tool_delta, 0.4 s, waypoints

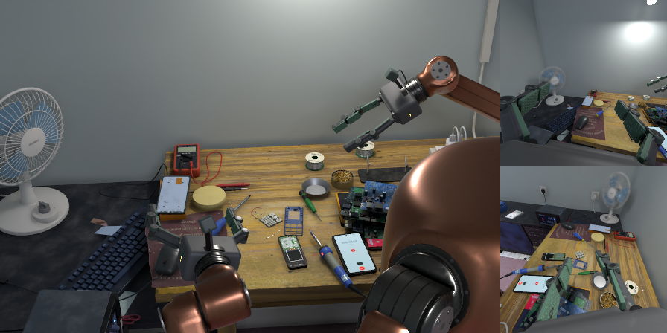R 211 1011 1600, -84 52 -16, -33 -27 90, 55. L -133 883 1144, -27 7 96, 93 27 24, 138. Camera 1230, -1 57 82, 100 2 0

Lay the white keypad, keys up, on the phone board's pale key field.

R507486666531458497501 L500500500500500500500
